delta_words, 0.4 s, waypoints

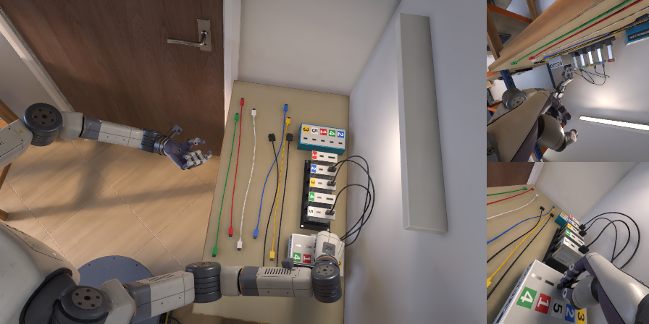R 274 1115 213, 9 99 9, 29 -11 95, 4, tips 11 38 123, 22 56 126, 7 59 125, -10 42 58, -22 40 54. L -76 1011 489, 63 -77 -5, -54 -49 68, 11, tips 15 -29 124, 15 -65 125, 6 -44 74, -10 -40 66, -21 -39 59. Base. Camera 2000, 4 91 40, 100 -4 0

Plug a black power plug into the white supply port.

R right 0 tipaway 0 open 18t504489501i502510499m499507500r500499508l501499506 L right 0 close 1t500500500i500500500m500500500r500500499l499500499 B500500500
